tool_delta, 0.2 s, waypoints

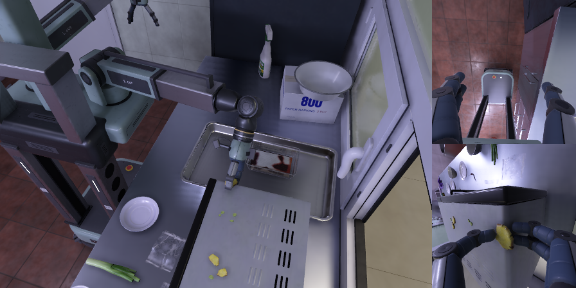R 28 725 476, -25 77 -59, 22 64 74, 24, tips 0 -21 129, 12 20 129, -12 20 130. L -384 676 1453, 0 100 0, 96 0 -28, 126, tips 0 75 145, 12 -74 147, -12 -74 147. Camera 1776, -1 74 67, 100 2 0

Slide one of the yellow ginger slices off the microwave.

R501500499500500500498t500500500i500500500m500499500 L500500500
